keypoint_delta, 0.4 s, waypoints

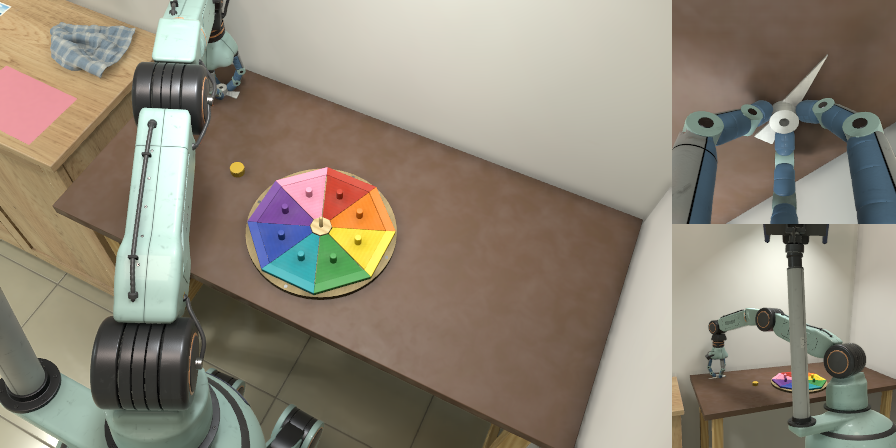R -249 1009 994, 0 100 1, 23 -1 97, 20, tips 0 -19 147, 17 10 147, -13 8 147. Base. Camera 1025, 0 84 54, 100 0 0

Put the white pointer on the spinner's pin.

R500495500504500515496500484t500509496i488493495m508495496 B500500500
